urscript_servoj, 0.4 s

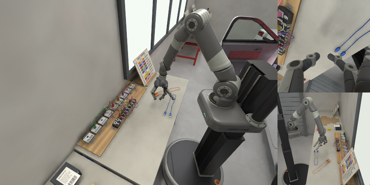R joints 35 35 -11 123 30 41 79, 407 -233 151, 12 26 -96, -97 -16 -17, 24, tips 0 -25 176, 30 125 157, 0 23 178, -30 125 157. Torso joints 900. Base. Camera 528 639 951, 4 -76 -65, -100 -4 -1
servoj([0.6053, 0.6050, -0.1882, 2.1543, 0.5301, 0.7086, 1.3735])
rq_move(215)
set_thumb([0.000, -0.025, 0.176])
set_index([0.030, 0.125, 0.157])
set_middle([0.000, 0.023, 0.178])
set_ring([-0.030, 0.125, 0.157])
set_torso([0.900])
set_base([0.000, 0.000, 0.0000])

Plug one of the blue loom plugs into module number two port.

servoj([0.7821, 0.7890, -0.2012, 2.1164, 0.4882, 1.0267, 1.3247])
rq_move(214)
set_index([0.030, 0.125, 0.156])
set_base([0.000, 0.000, 0.0001])
